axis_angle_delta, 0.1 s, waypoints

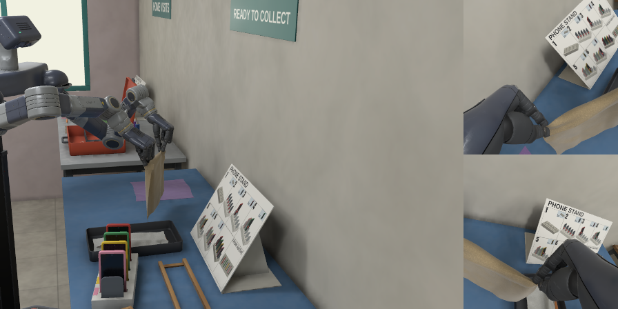R 531 31 264, 2 17 -98, 100 3 3, 0, tips 5 46 122, 18 47 124, 6 45 65, -10 42 58, -22 41 53. L 526 216 266, 3 -17 -99, -100 -3 -2, 0, tips 13 -38 126, 17 -51 125, 6 -45 64, -10 -43 57, -22 -41 51. Base. Camera 1176 -1644 820, -19 94 -28, 98 21 4

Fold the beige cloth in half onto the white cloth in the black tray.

right position: -0.5 -0.8 0.0; rotation: -0.02 0.03 -1.00 3.0; gripper: 0.1; thumb: 1.0 0.4 0.0; index: 0.0 -0.5 -0.2; middle: 0.0 0.0 0.0; ring: 0.0 0.0 -0.1; little: 0.0 0.0 0.0
left position: 0.5 -0.8 0.0; rotation: -0.03 0.04 -1.00 3.2; gripper: 0.1; thumb: 0.3 -1.7 -0.4; index: 0.2 1.1 -0.4; middle: 0.0 0.0 0.0; ring: 0.0 0.0 0.0; little: 0.1 0.0 0.0
base: 0.0 0.0 0.0
